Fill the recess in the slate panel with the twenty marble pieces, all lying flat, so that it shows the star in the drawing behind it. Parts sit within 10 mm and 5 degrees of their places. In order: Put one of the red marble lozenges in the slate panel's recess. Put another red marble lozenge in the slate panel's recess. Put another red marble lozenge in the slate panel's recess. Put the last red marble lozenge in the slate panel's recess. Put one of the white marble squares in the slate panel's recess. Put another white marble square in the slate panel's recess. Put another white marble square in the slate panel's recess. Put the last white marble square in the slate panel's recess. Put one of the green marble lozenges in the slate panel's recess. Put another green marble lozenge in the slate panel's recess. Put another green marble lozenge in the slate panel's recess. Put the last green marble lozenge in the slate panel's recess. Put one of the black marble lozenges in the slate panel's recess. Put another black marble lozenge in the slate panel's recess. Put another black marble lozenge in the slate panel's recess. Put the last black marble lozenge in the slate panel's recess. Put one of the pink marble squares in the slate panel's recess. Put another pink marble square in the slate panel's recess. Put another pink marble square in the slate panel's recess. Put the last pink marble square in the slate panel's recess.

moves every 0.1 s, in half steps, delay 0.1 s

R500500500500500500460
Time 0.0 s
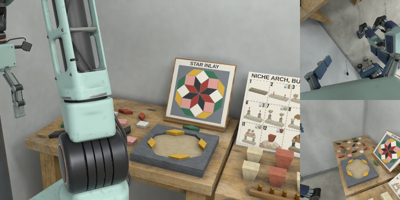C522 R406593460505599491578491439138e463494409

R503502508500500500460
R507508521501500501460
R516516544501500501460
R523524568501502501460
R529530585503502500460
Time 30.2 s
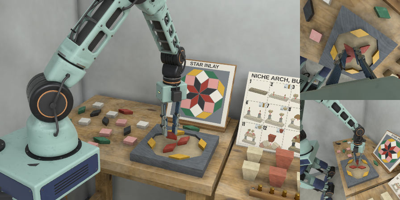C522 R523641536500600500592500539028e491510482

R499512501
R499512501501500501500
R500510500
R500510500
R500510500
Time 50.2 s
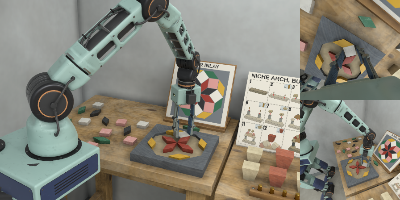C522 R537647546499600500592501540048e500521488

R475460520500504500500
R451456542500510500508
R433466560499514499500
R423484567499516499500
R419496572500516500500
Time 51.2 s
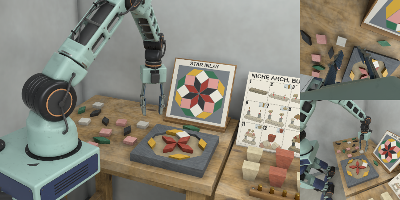C522 R502637576500600500599500516056e481518507

R419500572501518501500
R419500572500516500500
R417500573500516500500
R419500572501518501500
R419500572503518500500
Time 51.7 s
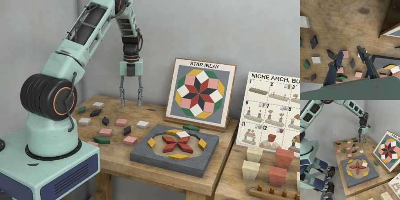C522 R479637596499600499600501499056e470525521

R417500573501516499500
R419502572500516500500
R419508572501518501500
R423518570503518500500
R424526566503516500500
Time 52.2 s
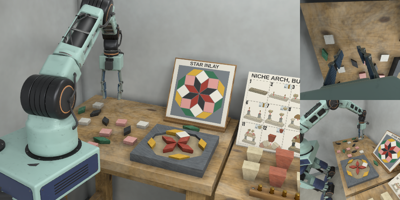C522 R457638616499600500598501482056e456539535

R436530557501516501500
R450530546500516500500
R468524530501512499500
R479516519503508500500
R492506509
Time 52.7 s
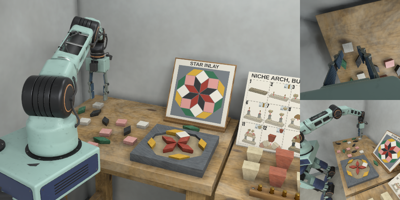C522 R443646628500600499595500469056e446556543

hold
hold
hold
R501512501
R501524501500502500500
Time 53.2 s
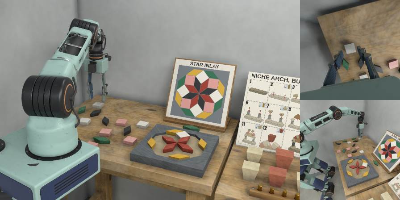C522 R442646629499600500595501468056e446556543

R503526500
R501522501
R501516501
R500510500500500500482
R500504500
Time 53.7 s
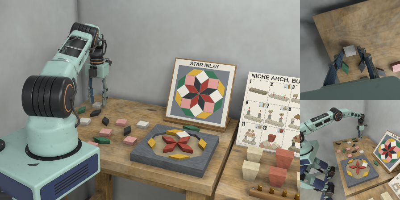C522 R442652629499600500594501467056e446559544

R500504500
hold
hold
hold
R500502500500500500496
hold
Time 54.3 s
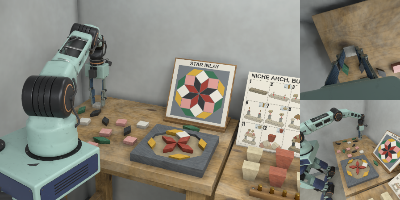C522 R442653629500600500594501467041e446560544

hold
R500490500
R501478499
R508456489500502500500
R518444476500508500500e524434479
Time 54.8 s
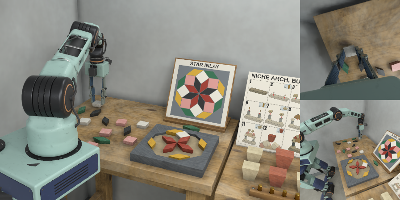C522 R443648628500600500594500467040e447555542

R536442454500514500500
R550454434499516501500
R557472422499518501500
R563490419497520500500
R564498414497522500500
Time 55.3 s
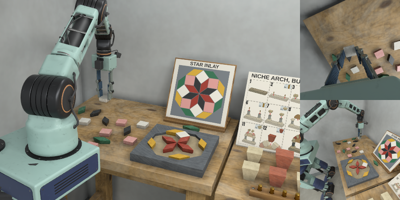C522 R457638610500600501588501452040e457530530

R564500414499520501500
R563500416497520500500
R566500416497520500500
R566500416499520499500
R564500417500520500500
